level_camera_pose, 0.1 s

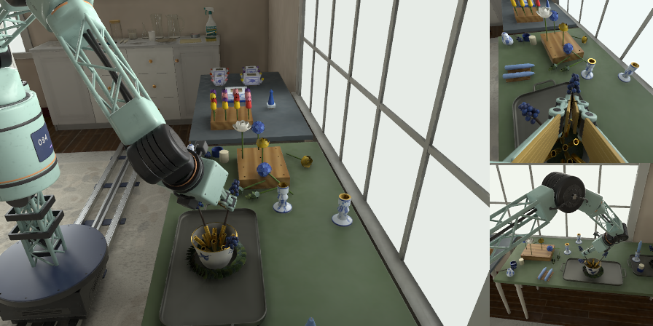R -59 548 789, 31 74 60, 89 0 -46, 4. Base. Camera 689, -1 48 88, 100 3 0
R485637447531574560589500454004 B500500500

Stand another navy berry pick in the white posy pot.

R485638446531574559589500454000
